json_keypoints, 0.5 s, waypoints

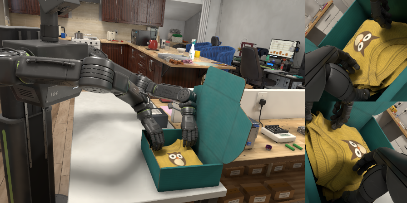R 488 99 840, 3 -2 -100, 95 -32 3, 42, tips 13 12 105, 18 67 105, 4 67 105, -11 67 102, -24 69 92. L 590 193 840, 3 -3 -100, -43 90 -4, 41, tips 12 -13 105, 18 -66 106, 4 -66 105, -10 -66 102, -23 -69 92. Base. Camera 772 -693 1302, -34 89 -31, 92 39 9
{"right": {"points": [485.3, 102.0, 959.7, 459.2, 108.9, 838.8, 517.7, 89.4, 840.8], "thumb": [12.7, 12.4, 104.5], "index": [17.7, 66.6, 105.3], "middle": [3.5, 66.7, 105.2], "ring": [-11.0, 67.2, 102.1], "little": [-23.6, 69.2, 92.1]}, "left": {"points": [586.6, 196.4, 960.2, 576.7, 220.5, 839.2, 602.7, 165.7, 841.3], "thumb": [12.2, -12.7, 104.7], "index": [17.5, -66.0, 105.5], "middle": [3.5, -66.2, 105.5], "ring": [-10.3, -66.5, 102.3], "little": [-23.5, -68.7, 92.2]}, "base": [0.0, 0.0, 0.000]}

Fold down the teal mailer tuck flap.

{"right": {"points": [481.4, 105.1, 986.9, 452.3, 113.0, 865.9, 516.5, 91.6, 868.0], "thumb": [12.7, 9.4, 104.5], "index": [17.7, 69.6, 105.3], "middle": [3.5, 69.7, 105.2], "ring": [-11.0, 70.1, 102.1], "little": [-23.5, 72.0, 92.1]}, "left": {"points": [583.8, 200.1, 987.7, 572.3, 227.7, 866.6, 601.5, 165.9, 869.1], "thumb": [12.3, -8.8, 104.7], "index": [17.5, -69.8, 105.5], "middle": [3.5, -69.9, 105.5], "ring": [-10.3, -69.8, 102.3], "little": [-23.4, -71.3, 92.1]}}
